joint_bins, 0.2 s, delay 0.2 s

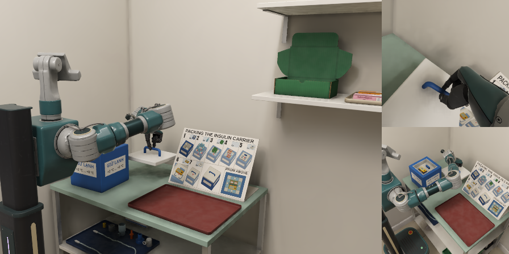R joints 101 18 -105 80 67 -65 71, 669 23 161, 0 -1 -100, 100 -2 0, 3, tips 15 33 124, 16 58 126, 6 44 68, -10 40 60, -21 40 54. Torso joints 625. Base. Camera -716 -1089 677, 83 52 -22, 54 -84 2

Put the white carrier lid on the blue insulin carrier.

140 126 138 123 140 115 118 0 128 128 128 128 128 128 128 128 128 128 128 128 128 128 128 128 128 128 128
